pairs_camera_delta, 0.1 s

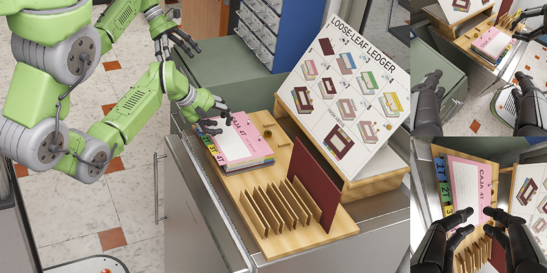R 44 -40 1400, 58 42 69, 72 -66 -20, 16, tips 19 -16 147, 18 16 146, -18 16 146, -18 -16 147. L -76 -247 1579, 52 85 11, -54 42 -73, 126, tips 18 74 147, 18 -74 147, -18 -74 147, -18 74 147. Base. Camera 1015, 5 -76 -65

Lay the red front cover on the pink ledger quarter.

R: position x=+38 y=-11 z=-31 rotation rx=-2.1 ry=-2.8 rz=+3.9 grip=+1 thumb thumb_x=+0 thumb_y=-1 thumb_z=-1 index index_x=+0 index_y=+0 index_z=+0 middle middle_x=+0 middle_y=+0 middle_z=+0 ring ring_x=+0 ring_y=+0 ring_z=+0 | L: position x=+0 y=+0 z=+0 | base forward=+0 left=+0 turn_left=+0.0
